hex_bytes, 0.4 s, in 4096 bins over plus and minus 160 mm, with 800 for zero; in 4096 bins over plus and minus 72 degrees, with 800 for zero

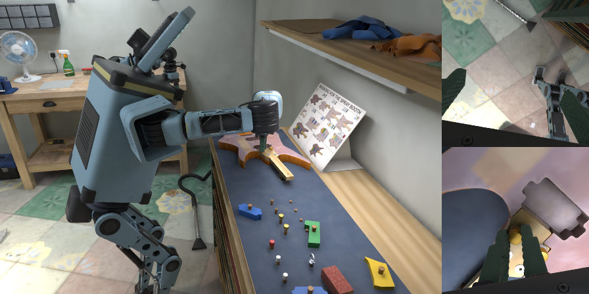R 175 637 1212, 0 100 0, 36 0 93, 15. L -270 521 1644, 1 100 1, 50 0 -87, 110. Base. Camera 711, -1 46 89, 100 2 0

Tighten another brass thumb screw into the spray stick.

8087F58017FC7F8D84E41800800800800800800000800800800
